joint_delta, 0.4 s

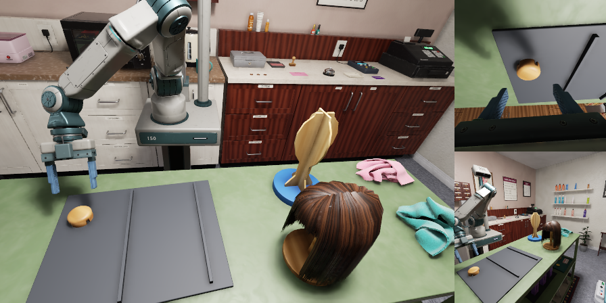R joints -17 42 -65 125 95 58 -117, 506 -205 920, 56 9 -82, -16 99 0, 78. Torso joints 489. Base. Camera 970 113 1389, -79 14 -60, 11 99 8

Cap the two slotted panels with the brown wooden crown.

R534571559473580507457500
